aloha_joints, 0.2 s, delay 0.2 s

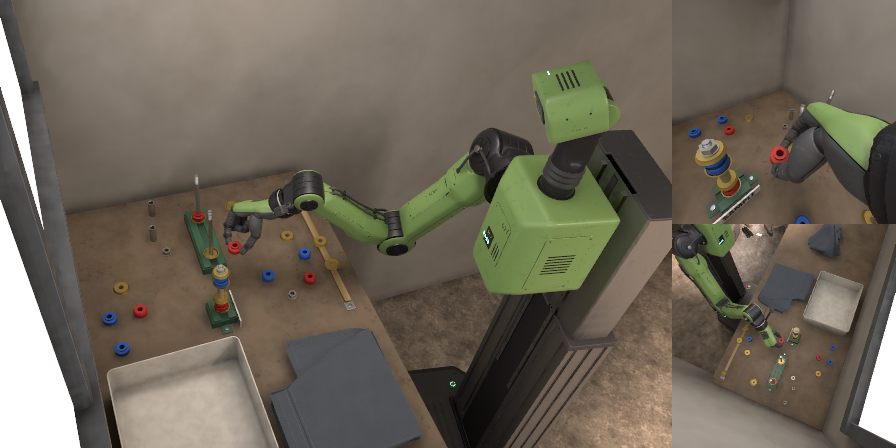R joints 23 11 111 -89 56, 601 -227 944, 35 31 -88, 69 -72 2, 14, tips 15 25 124, 15 65 125, 7 44 63, -10 42 56. Torso joints 687. Base. Camera 694 774 2109, -21 -65 -73, -98 18 11
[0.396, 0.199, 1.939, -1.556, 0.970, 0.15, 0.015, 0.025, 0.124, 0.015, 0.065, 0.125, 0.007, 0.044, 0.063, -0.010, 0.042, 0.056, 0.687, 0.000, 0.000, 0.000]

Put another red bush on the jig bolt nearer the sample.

[0.572, 0.276, 1.872, -1.663, 1.036, 0.00, 0.016, 0.037, 0.121, 0.017, 0.055, 0.122, 0.007, 0.045, 0.063, -0.010, 0.043, 0.056, 0.687, 0.000, 0.000, 0.000]
